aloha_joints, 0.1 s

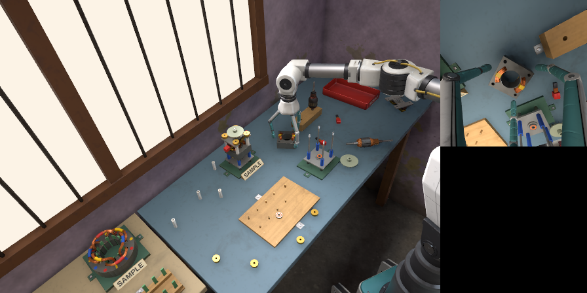R joints 90 -6 -94 37 -89 85 -13, 658 138 47, 0 0 -100, -56 -83 0, 115, tips 0 -64 200, 55 31 200, -55 32 199. Torso joints 311. Base. Camera -256 657 1004, 72 -16 -68, -35 -92 -15
[1.574, -0.108, -1.644, 0.640, -1.556, 1.479, -0.222, 0.66, 0.000, -0.064, 0.200, 0.055, 0.031, 0.200, -0.055, 0.032, 0.199, 0.311, 0.000, 0.000, 0.000]

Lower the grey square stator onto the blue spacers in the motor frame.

[1.557, -0.112, -1.651, 0.632, -1.563, 1.461, -0.225, 0.66, 0.000, -0.063, 0.200, 0.055, 0.032, 0.200, -0.056, 0.032, 0.199, 0.311, 0.000, 0.000, 0.000]
